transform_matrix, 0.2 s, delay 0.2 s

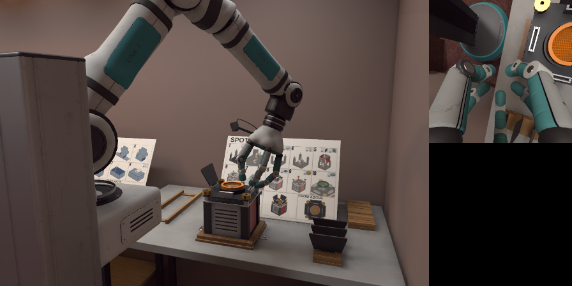R 452 -218 1010, -29 32 -90, 64 -64 -43, 35, tips 0 -25 147, 24 -8 147, 15 20 147, -15 21 147, -24 -8 147. Base. Camera -399 -443 1262, 92 36 -17, 36 -93 -1
matrix: 0.710 0.643 -0.287 0.452 0.704 -0.635 0.317 -0.218 0.022 -0.427 -0.904 1.010; gripper: 0.035; thumb: 0.000 -0.025 0.147; index: 0.024 -0.008 0.147; middle: 0.015 0.020 0.147; ring: -0.015 0.021 0.147; little: -0.024 -0.008 0.147
base: 0.000 0.000 0.000

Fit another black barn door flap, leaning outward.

matrix: 0.999 0.035 -0.004 0.470 0.034 -0.915 0.402 -0.284 0.011 -0.402 -0.915 0.979; middle: 0.015 0.021 0.147; ring: -0.015 0.020 0.147
